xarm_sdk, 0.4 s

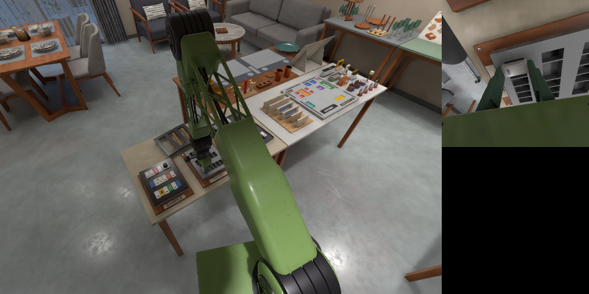R 671 156 51, 0 0 -100, 92 39 0, 44. Head -11 49. Camera 16 181 987, 65 -12 -75, -18 -98 0
arm.set_servo_cartesian([670.8, 155.7, 51.2, -179.9, 0.0, 113.0])
arm.set_gripper_position(356)
head.move(-10.5, 48.9)

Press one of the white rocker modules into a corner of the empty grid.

arm.set_servo_cartesian([670.8, 155.6, 29.6, -179.9, 0.0, 113.0])
arm.set_gripper_position(306)
head.move(-10.6, 48.9)
